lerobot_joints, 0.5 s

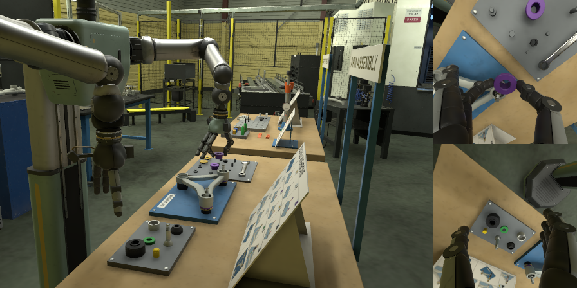R joints 117 74 -133 127 -72 -4 5, 375 -371 148, -1 0 -100, -71 71 1, 126, tips 0 -75 145, 23 74 147, 0 74 147, -23 74 147. L joints 97 44 -115 110 -70 -2 19, 477 234 122, -1 1 -100, 71 70 0, 36, tips 0 28 145, 23 -85 143, 0 -25 146, -23 -85 142. Torso joints 856. Base. Camera 857 -1073 499, -28 93 -24, 96 29 3
{"right_j1.pos": 116.9, "right_j2.pos": 73.7, "right_j3.pos": -132.7, "right_j4.pos": 127.2, "right_j5.pos": -72.4, "right_j6.pos": -3.8, "right_j7.pos": 5.1, "right_grip.pos": 100, "right_thumb_x.pos": 0.0, "right_thumb_y.pos": -75.3, "right_thumb_z.pos": 145.1, "right_index_x.pos": 23.0, "right_index_y.pos": 73.7, "right_index_z.pos": 146.7, "right_middle_x.pos": 0.0, "right_middle_y.pos": 73.7, "right_middle_z.pos": 146.7, "right_ring_x.pos": -23.0, "right_ring_y.pos": 73.7, "right_ring_z.pos": 146.7, "left_j1.pos": 97.4, "left_j2.pos": 44.2, "left_j3.pos": -115.3, "left_j4.pos": 110.1, "left_j5.pos": -69.9, "left_j6.pos": -1.7, "left_j7.pos": 19.0, "left_grip.pos": 28, "left_thumb_x.pos": 0.0, "left_thumb_y.pos": 28.1, "left_thumb_z.pos": 144.8, "left_index_x.pos": 23.0, "left_index_y.pos": -84.8, "left_index_z.pos": 142.5, "left_middle_x.pos": 0.0, "left_middle_y.pos": -25.2, "left_middle_z.pos": 146.0, "left_ring_x.pos": -23.0, "left_ring_y.pos": -84.9, "left_ring_z.pos": 142.5, "t1.pos": 856.1, "forward.pos": 0.0, "left.pos": 0.0, "turn_left.pos": 0.0}

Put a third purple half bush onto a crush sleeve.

{"right_j1.pos": 117.0, "right_j2.pos": 73.8, "right_j3.pos": -132.7, "right_j4.pos": 127.4, "right_j5.pos": -72.4, "right_j6.pos": -3.9, "right_j7.pos": 5.2, "right_grip.pos": 100, "right_thumb_x.pos": 0.0, "right_thumb_y.pos": -75.3, "right_thumb_z.pos": 145.1, "right_index_x.pos": 23.0, "right_index_y.pos": 73.6, "right_index_z.pos": 146.8, "right_middle_x.pos": 0.0, "right_middle_y.pos": 73.6, "right_middle_z.pos": 146.8, "right_ring_x.pos": -23.0, "right_ring_y.pos": 73.6, "right_ring_z.pos": 146.8, "left_j1.pos": 102.0, "left_j2.pos": 32.1, "left_j3.pos": -115.9, "left_j4.pos": 101.5, "left_j5.pos": -69.7, "left_j6.pos": 5.9, "left_j7.pos": 22.7, "left_grip.pos": 17, "left_thumb_x.pos": 0.0, "left_thumb_y.pos": 18.7, "left_thumb_z.pos": 142.2, "left_index_x.pos": 23.0, "left_index_y.pos": -84.7, "left_index_z.pos": 142.6, "left_middle_x.pos": 0.0, "left_middle_y.pos": -12.1, "left_middle_z.pos": 142.1, "left_ring_x.pos": -23.0, "left_ring_y.pos": -84.7, "left_ring_z.pos": 142.5, "t1.pos": 856.1, "forward.pos": -0.1, "left.pos": 0.2, "turn_left.pos": 0.0}
